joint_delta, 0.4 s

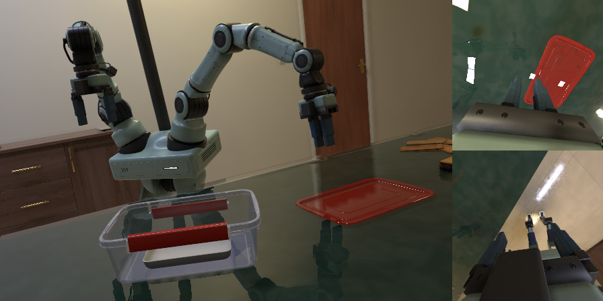R joints -55 35 -21 75 -9 78 37, 356 72 262, 0 0 -100, 0 -100 0, 94. L joints 56 24 -8 72 5 54 -102, 202 679 124, 10 12 -99, 58 80 16, 27. Torso joints 282. Camera 1218 794 330, -91 -36 -19, -34 93 -13

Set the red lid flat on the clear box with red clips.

R500500500500500501500500 L523636533383509459420500
